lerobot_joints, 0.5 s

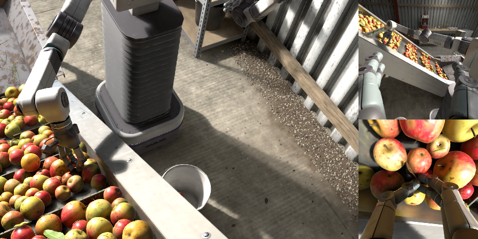R joints 92 40 -29 18 -132 79 -57, 761 -603 1163, 49 3 -87, -77 -44 -45, 0, tips 0 -5 144, 12 7 146, -12 7 145. L joints 49 21 -6 107 -71 87 -123, 425 79 1367, -8 -99 -13, -100 9 -4, 126, tips 0 75 145, 12 -74 147, -12 -74 147. Torso joints 302. Camera 1400 -728 2358, -46 34 -82, 47 87 10
{"right_j1.pos": 92.4, "right_j2.pos": 39.8, "right_j3.pos": -29.4, "right_j4.pos": 17.9, "right_j5.pos": -132.1, "right_j6.pos": 79.3, "right_j7.pos": -56.9, "right_grip.pos": 0, "right_thumb_x.pos": 0.0, "right_thumb_y.pos": -5.3, "right_thumb_z.pos": 144.0, "right_index_x.pos": 11.5, "right_index_y.pos": 7.1, "right_index_z.pos": 146.4, "right_middle_x.pos": -11.5, "right_middle_y.pos": 7.1, "right_middle_z.pos": 145.0, "left_j1.pos": 49.5, "left_j2.pos": 21.2, "left_j3.pos": -6.4, "left_j4.pos": 107.0, "left_j5.pos": -71.0, "left_j6.pos": 87.2, "left_j7.pos": -123.4, "left_grip.pos": 100, "left_thumb_x.pos": 0.0, "left_thumb_y.pos": 75.2, "left_thumb_z.pos": 145.4, "left_index_x.pos": 11.5, "left_index_y.pos": -74.1, "left_index_z.pos": 146.5, "left_middle_x.pos": -11.5, "left_middle_y.pos": -74.1, "left_middle_z.pos": 146.5, "t1.pos": 301.6}

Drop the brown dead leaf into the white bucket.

{"right_j1.pos": 93.0, "right_j2.pos": 41.8, "right_j3.pos": -30.0, "right_j4.pos": 22.0, "right_j5.pos": -131.4, "right_j6.pos": 82.8, "right_j7.pos": -55.4, "right_grip.pos": 0, "right_thumb_x.pos": 0.0, "right_thumb_y.pos": -6.0, "right_thumb_z.pos": 143.9, "right_index_x.pos": 11.5, "right_index_y.pos": 3.9, "right_index_z.pos": 144.3, "right_middle_x.pos": -11.5, "right_middle_y.pos": 8.0, "right_middle_z.pos": 145.0, "left_j1.pos": 49.4, "left_j2.pos": 21.2, "left_j3.pos": -6.4, "left_j4.pos": 107.1, "left_j5.pos": -71.0, "left_j6.pos": 87.1, "left_j7.pos": -123.4, "left_grip.pos": 100, "left_thumb_x.pos": 0.0, "left_thumb_y.pos": 75.2, "left_thumb_z.pos": 145.4, "left_index_x.pos": 11.5, "left_index_y.pos": -74.1, "left_index_z.pos": 146.5, "left_middle_x.pos": -11.5, "left_middle_y.pos": -74.1, "left_middle_z.pos": 146.5, "t1.pos": 301.6}
